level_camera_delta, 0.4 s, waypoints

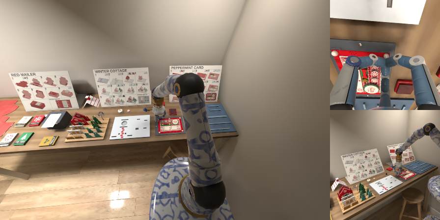R -45 701 519, -1 100 0, 37 0 93, 0, tips 0 -5 131, 6 4 131, -6 4 131. Base. Head -5 49. Camera 726, 0 76 65, 100 0 0

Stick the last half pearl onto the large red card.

R630480453502533500518t500488501i509505502m491505502 B500500500
